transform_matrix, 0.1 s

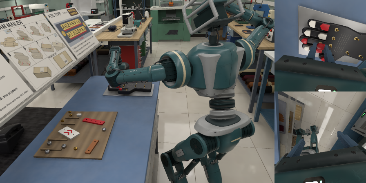R 312 -310 321, 0 0 -100, 0 -100 0, 110. L 539 320 67, -1 1 -100, -57 -82 0, 25. Base. Camera -787 800 646, 82 -38 -43, -44 -90 -5
right matrix: 1.000 -0.001 0.000 0.312 -0.001 -1.000 0.002 -0.310 0.000 -0.002 -1.000 0.321; gripper: 0.110
left matrix: 0.824 -0.567 -0.010 0.539 -0.567 -0.824 0.008 0.320 -0.013 -0.001 -1.000 0.067; gripper: 0.025
base: 0.000 0.000 0.000

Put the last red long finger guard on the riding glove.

left matrix: 0.824 -0.566 -0.010 0.539 -0.566 -0.824 0.008 0.320 -0.013 -0.001 -1.000 0.064; gripper: 0.015
